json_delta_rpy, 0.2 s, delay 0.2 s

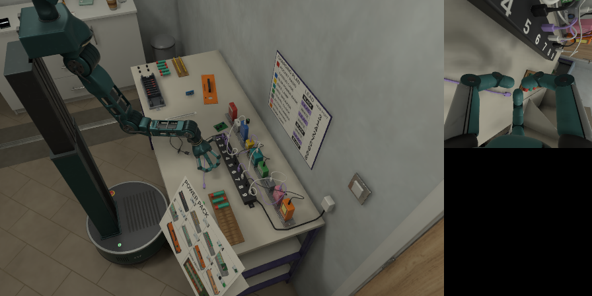R 500 -285 53, 29 -66 -69, -14 -75 65, 15, tips 0 -16 136, 14 8 136, -14 8 136. Base. Camera 221 -1145 1298, 22 60 -77, 94 -34 1

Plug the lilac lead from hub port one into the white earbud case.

{"arm": {"position": {"x": -10.6, "y": -5.7, "z": -1.4}, "rotation": {"roll": 6.9, "pitch": -2.1, "yaw": -12.4}, "grip": 0.11}}
